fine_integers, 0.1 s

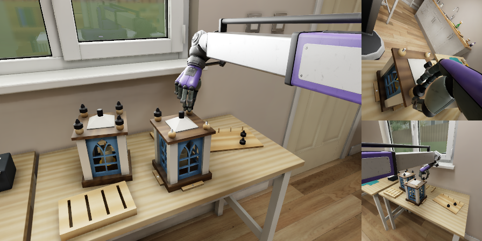R 776 65 230, 5 5 -100, -68 73 0, 27, tips 15 26 122, 24 70 123, 6 68 123, -8 31 79, -18 32 70. Base. Camera 84 392 550, 82 -35 -44, -39 -92 1
77646,6493,23040,-11278,28621,466,2745,1491,2621,12162,2354,6955,12270,590,6779,12271,-824,3105,7856,-1806,3244,7038,0,0,0

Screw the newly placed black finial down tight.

77626,6496,23034,-11158,28678,457,2032,1484,2941,12163,2355,6710,12270,591,6399,12258,-823,3097,7821,-1793,3256,7082,-3,11,0
